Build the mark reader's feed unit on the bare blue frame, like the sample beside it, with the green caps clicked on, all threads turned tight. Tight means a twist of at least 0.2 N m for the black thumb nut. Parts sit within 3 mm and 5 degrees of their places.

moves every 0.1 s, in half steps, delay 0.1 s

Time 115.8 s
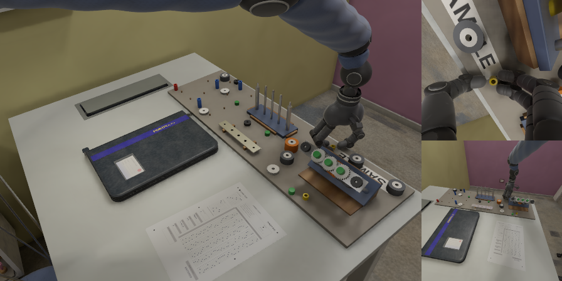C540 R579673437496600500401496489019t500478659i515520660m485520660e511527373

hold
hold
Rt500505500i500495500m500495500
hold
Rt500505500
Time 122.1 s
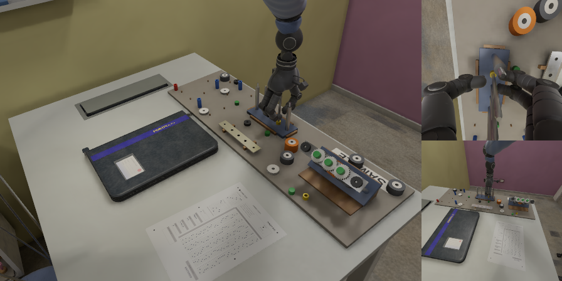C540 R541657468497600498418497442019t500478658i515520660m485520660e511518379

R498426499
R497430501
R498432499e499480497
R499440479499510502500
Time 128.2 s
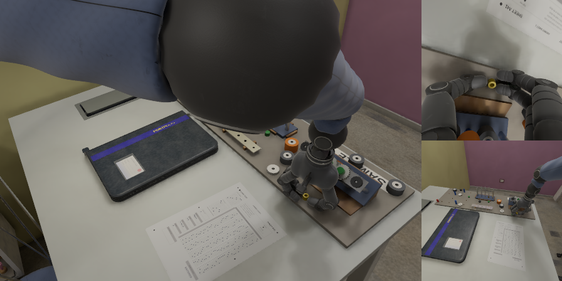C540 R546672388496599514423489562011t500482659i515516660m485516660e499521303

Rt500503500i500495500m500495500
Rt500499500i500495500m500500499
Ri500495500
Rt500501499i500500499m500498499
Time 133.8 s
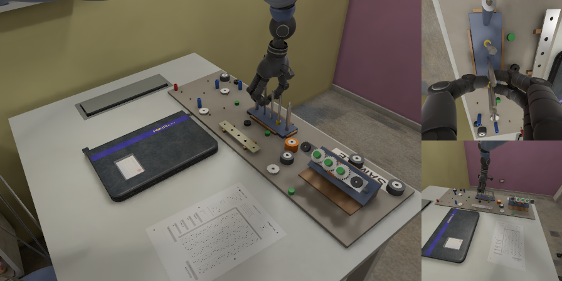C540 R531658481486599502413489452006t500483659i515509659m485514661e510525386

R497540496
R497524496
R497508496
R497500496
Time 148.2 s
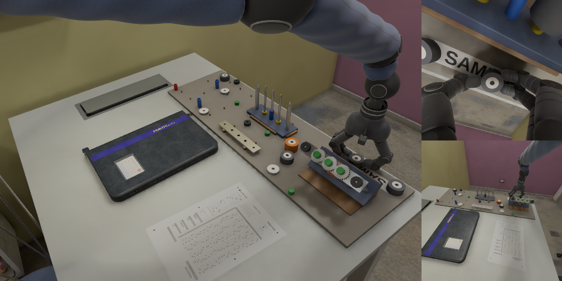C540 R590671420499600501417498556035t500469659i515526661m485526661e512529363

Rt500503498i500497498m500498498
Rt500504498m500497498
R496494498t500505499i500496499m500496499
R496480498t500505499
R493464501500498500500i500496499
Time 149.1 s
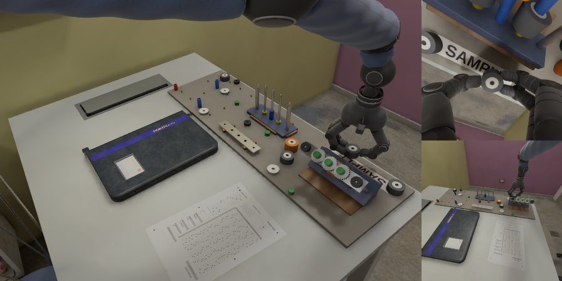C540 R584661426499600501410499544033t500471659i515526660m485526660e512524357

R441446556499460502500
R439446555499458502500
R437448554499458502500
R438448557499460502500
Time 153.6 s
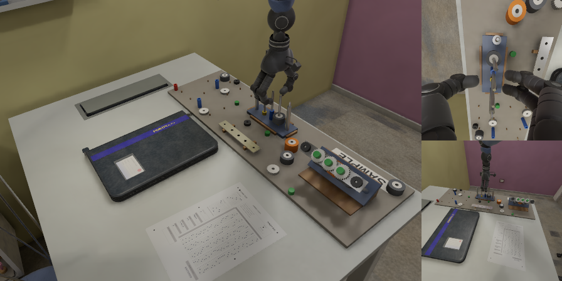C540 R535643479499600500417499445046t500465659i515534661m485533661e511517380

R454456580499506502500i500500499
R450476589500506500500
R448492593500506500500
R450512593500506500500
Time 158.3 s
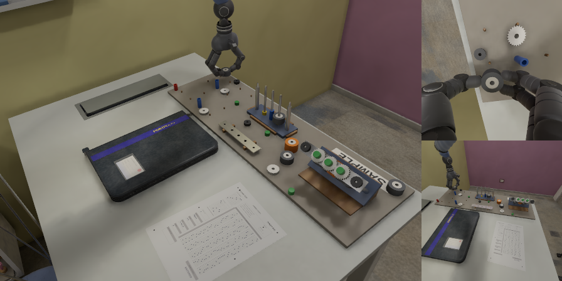C540 R499661548499600500409499459032t500471658i515526660m485525660e484531446

R539448412499494502500
R537448411500494500500
R537450411497492501500
R539450412497492501500
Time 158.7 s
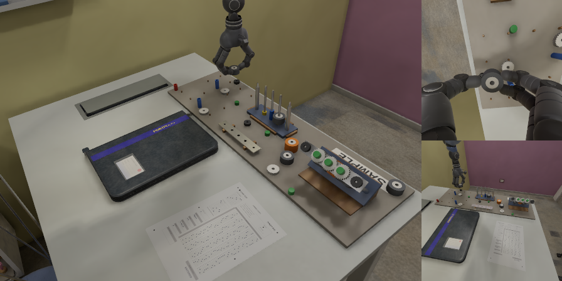C540 R508650529499600501411499454032t500471658i515526660m485525660e497523425

R542454411497494501500
R542454409499494502500
R541456409499492502500e530478421
R541458409500492500500e527478420
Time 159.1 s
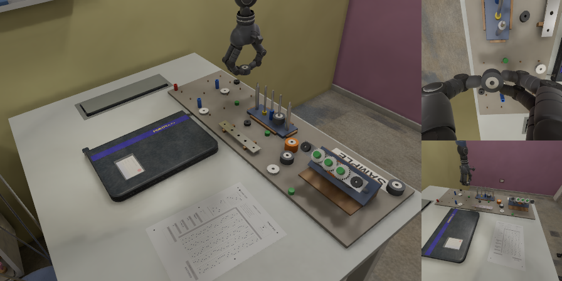C540 R517640509499600500414499449032t500471658i515526660m485525660e506517404

R539468408498494499500
R542486405497494501500
R537500416497492501500
R525506441
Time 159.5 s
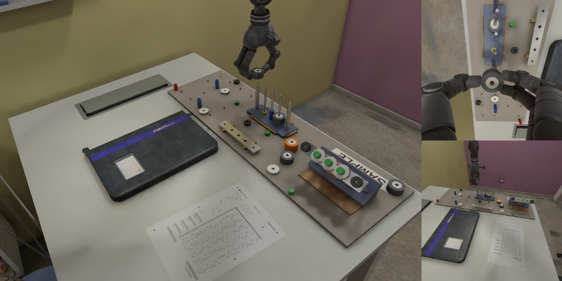C540 R527636489499600500417499445032t500471658i515526660m485525660e510515386

R513506468500498500500
R504502486
hold
R496496500498500499500
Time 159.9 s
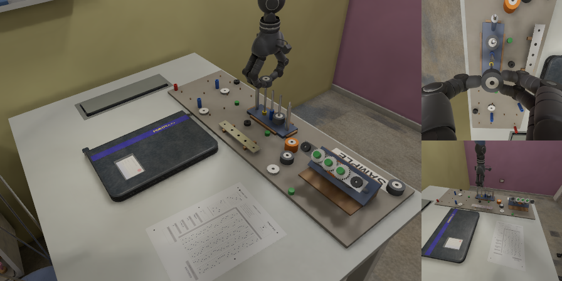C540 R530637483498600500418499443032t500471658i515526660m485525660e511516382

hold
hold
R499498497
R498502499
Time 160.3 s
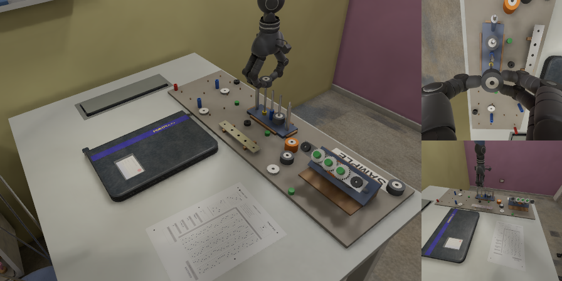C540 R530637483499600499418498443032t500471658i515526660m485525660e511516383

R498504499
R496504498
R496504498
R498506499
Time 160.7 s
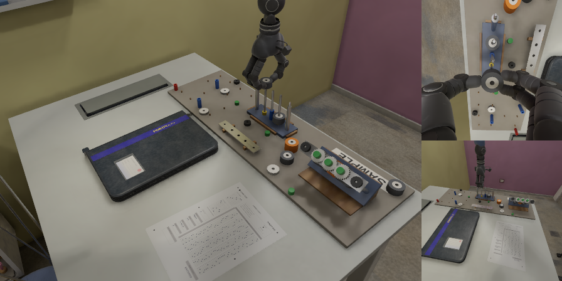C540 R530639483499600499418498443032t500471658i515526660m485525660e511517383

R498514499
R498526499
R498538499
R497548496e495514520
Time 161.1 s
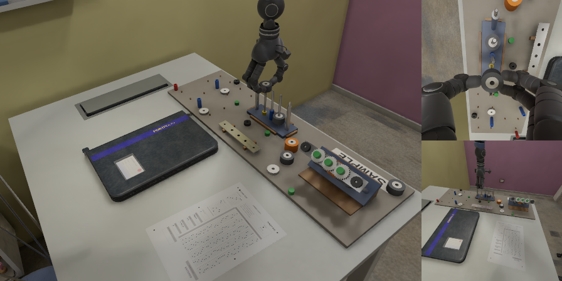C540 R530644483498600499418498443032t500471658i515526660m485525660e510519385

R496552498
R496552498
R498554499
R498550499
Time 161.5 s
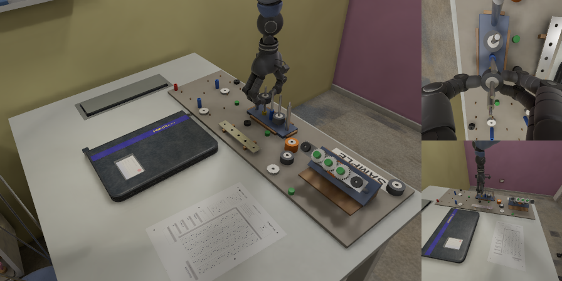C540 R530657483498600499418498443032t500471658i515526660m485525660e509523389

R497536496
R497520496
hold
R496498498
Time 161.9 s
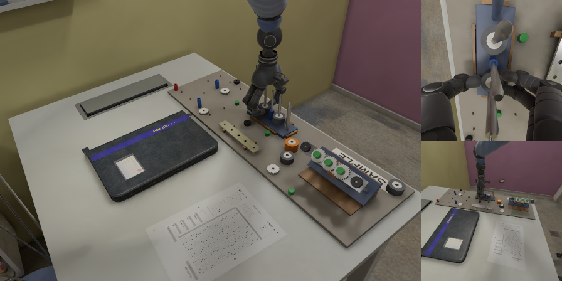C540 R530665483498600499418498443032t500471658i515526660m485525660e509526391

hold
hold
R498494499t500502499i500498499m500498499
R498490499t500500499i500499500m500499500
R498468499t500498500i500502500m500502500
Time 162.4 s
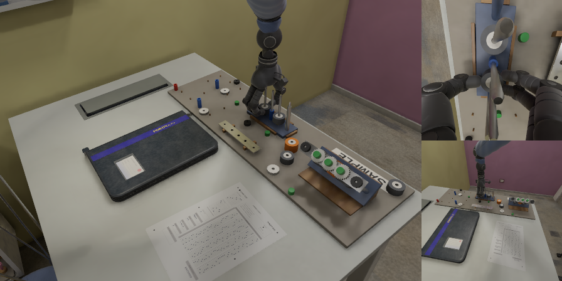C540 R530665483498600499418498443033t500470658i515526660m485525660e509525390

R494446499t500497500i500503500m500503500
R483430503500504500500t500496501i500505500m500505500
R470422508500508500500t500495500i500506500m500507500
R461416513500510500500t500497500i500505500e502470496
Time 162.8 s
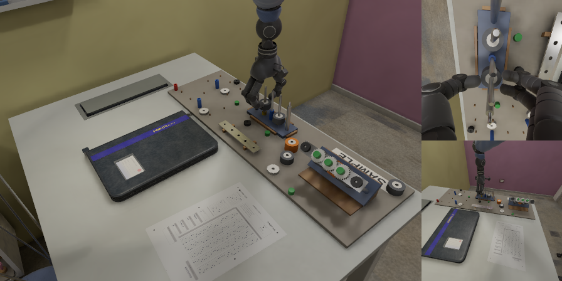C540 R528653483499600500416499445040t500467659i515529660m485529660e510521386

R453414516499512502500
R440434520499518502500
R425464524497522501500
R413498530497524501500t500501500
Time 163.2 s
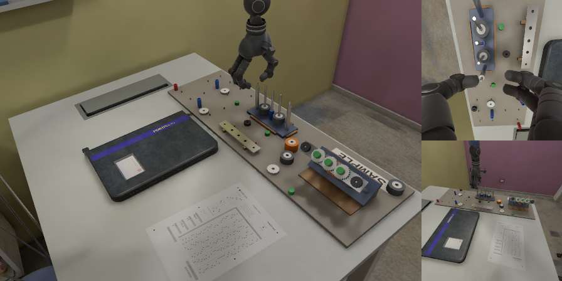C540 R516638488499600501411499455047t500464658i515533660m485533660e510516386

R410524531499524502500
R411538529501524503500e491518542
R413542526499524502500
R414542528499524502500
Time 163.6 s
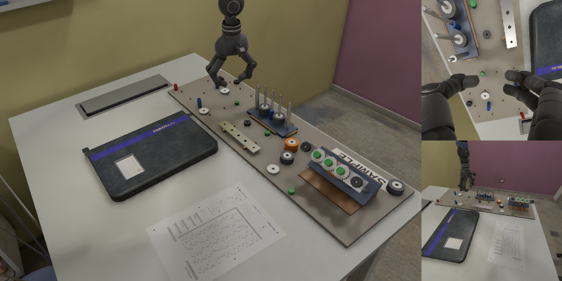C540 R497644494498600500404498473046t500465658i515533660m485534660e508520396

R415544526501524503500
R417546525501524503500
R420546524501522503500e483532545
R435538521502518501500e485522542
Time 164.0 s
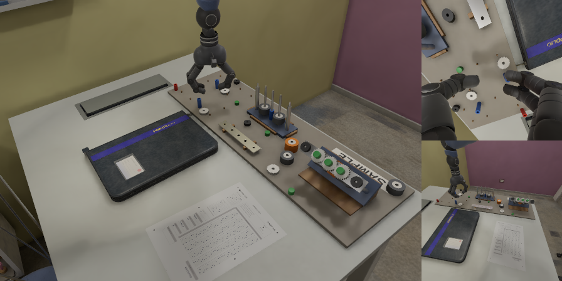C540 R479654501497600500400497491046t500465658i515533660m485534660e505526406

R453524516502512501500
R473510505502506501500
hold
hold
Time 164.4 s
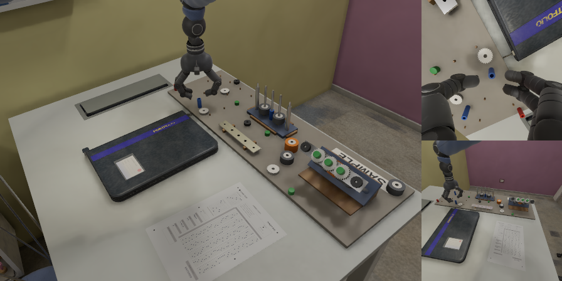C540 R471660504496600501400496499046t500465658i515533660m485534660e504528409

hold
R501504498t500502500i500496500m500495500
R504512497t500510500i500488500m500488500
R502516496t500512500i500488500m500488500
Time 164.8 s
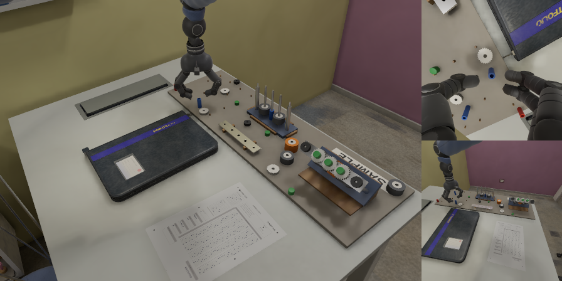C540 R471661503496600501400496499043t500466658i515532660m485532660e503529409

R499518497t500503499i500499499m500499499
R498520499500500500500t500506498i500497498m500497498
R498522499t500500501i500497500m500497500
R498522499t500501501i500496501
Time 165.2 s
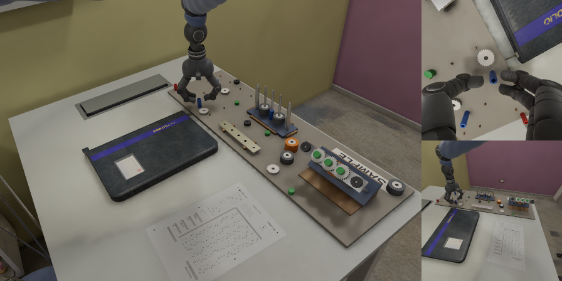C540 R472666503496600501400496499027t500475657i515524659m485525659e503532410

R498520499t500502501i500497501
R496514498500500500500t500504498i500497499m500497499
R496510498t500510495i500493496m500493496
Rt500500499i500499499m500498499
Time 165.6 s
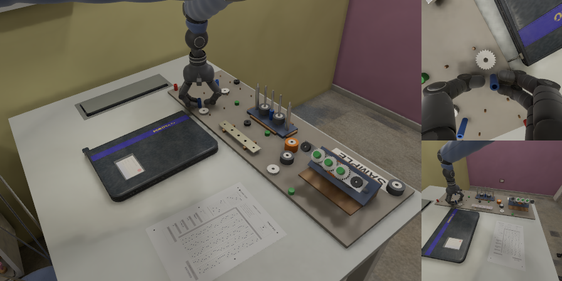C540 R472670503496600500400496499020t500478658i515520660m485520660e502534411

Rt500502499i500497499m500497499
Rt500496503i500503502m500503502
Rm500503502
R498498499t500502502i500498502m500498502
Rt500505501i500496501m500496501
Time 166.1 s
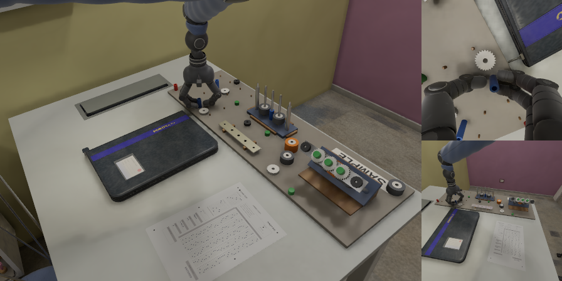C540 R472671503496600500400496499018t500479658i515519659m485519660e502534411

Rm500495500
Rt500505500i500495500m500495500
Rt500504500i500495500m500495500
Ri500495500m500495500
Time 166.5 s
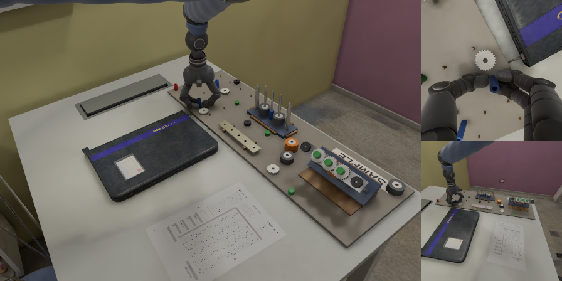C540 R472671503496600500400496499007t500485659i515514660m485514660e502534411

Rt500499500i500495500m500495500
Rt500500499i500499499m500499499
Rt500502498i500499498m500499498
Rm500500499
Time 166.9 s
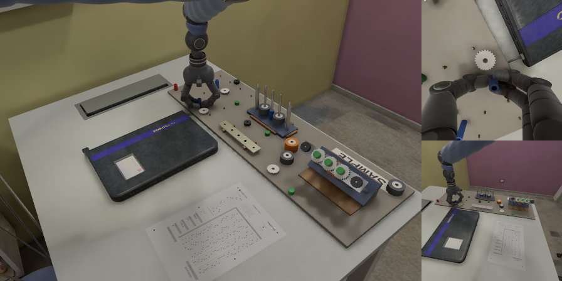C540 R472671503496600500400496499004t500485659i515511660m485510660e502534411

R498494499t500504498i500498499
R498480499t500503499m500499500
R502466496
R523456484500494500500
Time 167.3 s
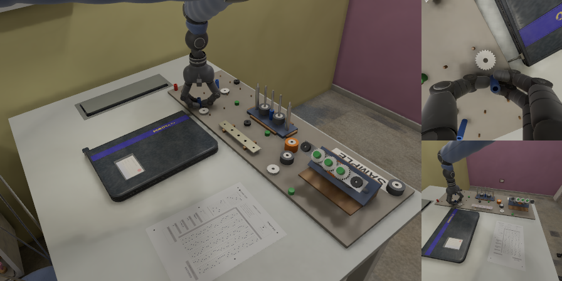C540 R472669503496600501400496499002t500486658i515512660m485511660e503532410

R546450473500488500500t500501500e515470467
R567442465500484500500
R576438460500480500500
R579438458498480499500
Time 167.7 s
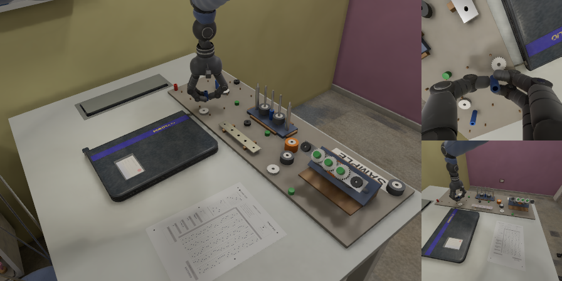C540 R484658497496600501401496489002t500486658i515512660m485510660e507525399

R579438458498480499500
R579440458498480499500
R580442456498480499500e511474459
R584446458500478500500
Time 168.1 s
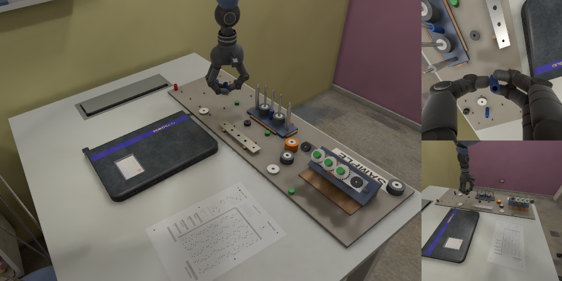C540 R502645488496600500404496474002t500486658i515512660m485510660e510519386

R585452456500478500500
R588464453499478497500
R591476452499476497500
R591488452498476499500e502496481
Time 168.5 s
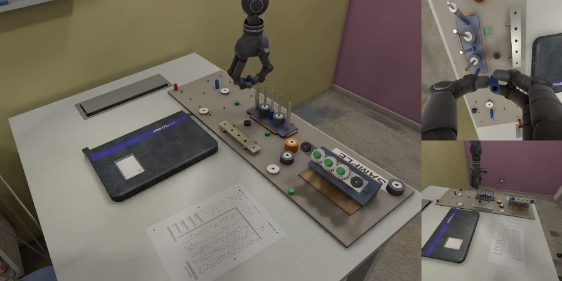C540 R522636478496600499410496457002t500486658i515512660m485510660e512516376

R589496451498478499500e501498487
R568502463499484497500e502500496
R540506477499490497500
R516504490501494498500
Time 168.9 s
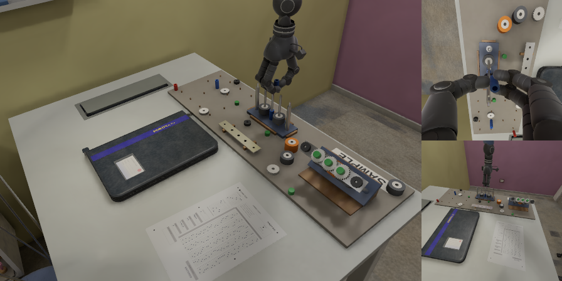C540 R539637469496600498417495444002t500486658i515512660m485510660e512516373

R502500496
hold
hold
R498500499
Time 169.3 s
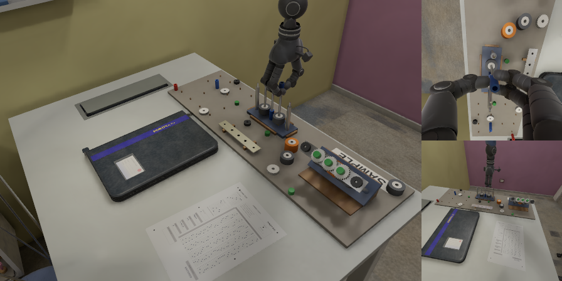C540 R541637468496600498418496443002t500486658i515512660m485510660e512516372

R498504499
R496506498
R496504498
R498504499
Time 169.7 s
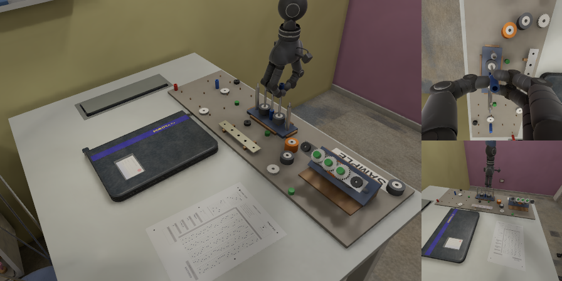C540 R541639468496600498418496443002t500486658i515512660m485510660e512516373

R498504499
hold
hold
R496496498
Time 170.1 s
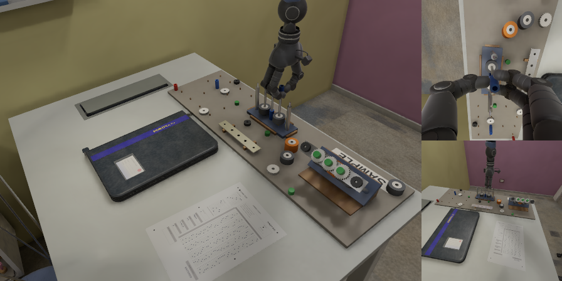C540 R541640469496600498418496443002t500486658i515512660m485510660e512517373

hold
R496498498
R498510499
R498524499
R498540499
R496552498
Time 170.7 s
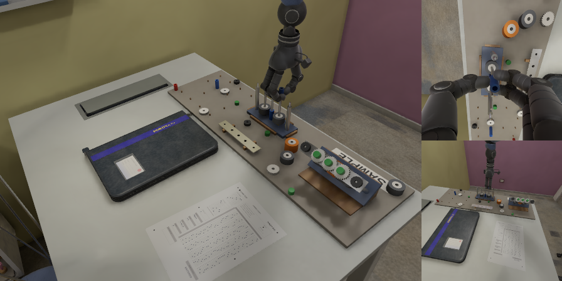C540 R541645469496600498418496443002t500486658i515512660m485510660e512519375

R497556496
R499552497
R498538499
R496522498
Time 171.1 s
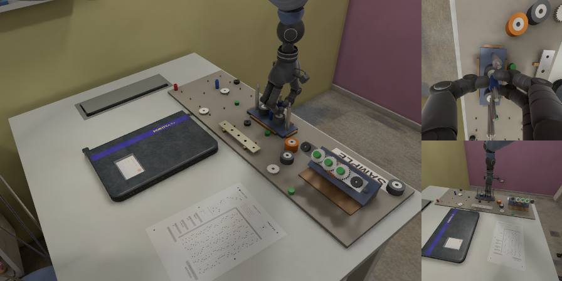C540 R541657469496600498418496443002t500486658i515512660m485510660e511523379

R497506496
hold
hold
R498496499
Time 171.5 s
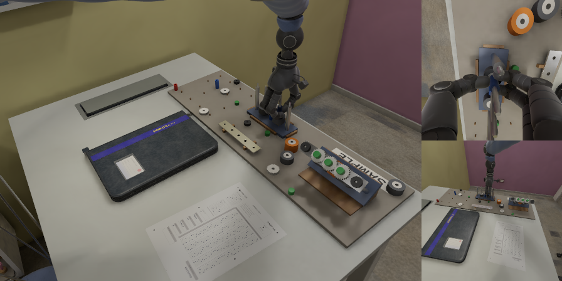C540 R541659469496600498418496443002t500486658i515511660m485510660e511523378

hold
Rt500501500i500499500
R496494498t500499500i500501500m500501500
R496492498t500497500i500502500m500502500
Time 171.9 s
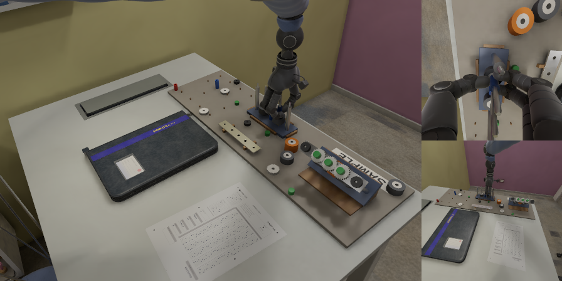C540 R541659469496600498418496443003t500486659i515512660m485510660e511523378

R498488499t500496500i500504500m500504500
R498482499t500495500i500505500m500505500
R496472498t500495500i500508500m500510500e500490504
R496448498
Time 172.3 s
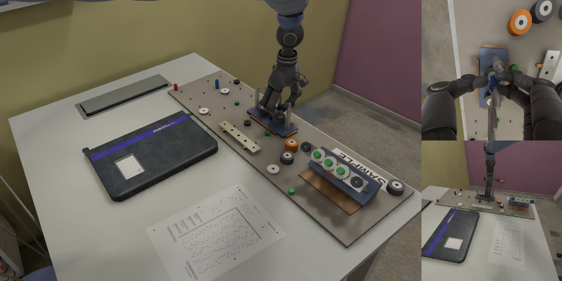C540 R541656468496600498418496443013t500481659i515517660m485516660e511522377

R498426499i500503500m500505500
R496420498m500501500
R492424503
R479438526498502499500
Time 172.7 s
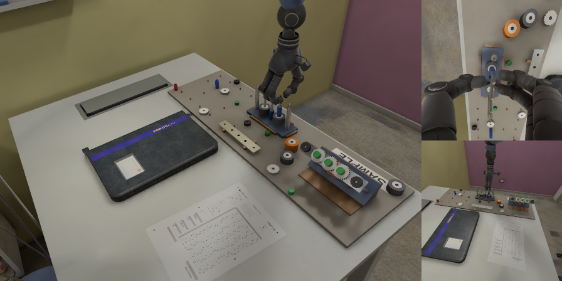C540 R541640469497600499418497443019t500479659i515520660m485521660e512517372

R460458548498504499500
R446482568498506499500e494494565
R440500576499506502500
R437504579500506500500
